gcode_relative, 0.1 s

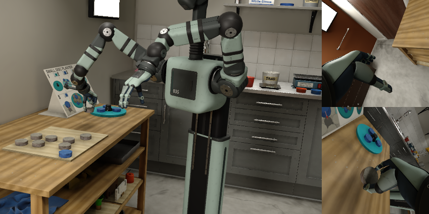R 233 -542 89, -1 1 -100, -98 -18 1, 31, tips 13 9 104, 13 67 105, 5 38 53, -8 36 47. L 515 84 278, 0 0 -100, -100 0 0, 81, tips 13 10 103, 18 -89 104, 3 -89 105, -11 -90 102. Base. Camera 1334 951 549, -73 -65 -23, -68 73 6

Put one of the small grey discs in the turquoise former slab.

T1 G91 G1 X-21.4 Y-9.8 Z-0.1 A-0.1 B-0.2 C-3.8 S15.1
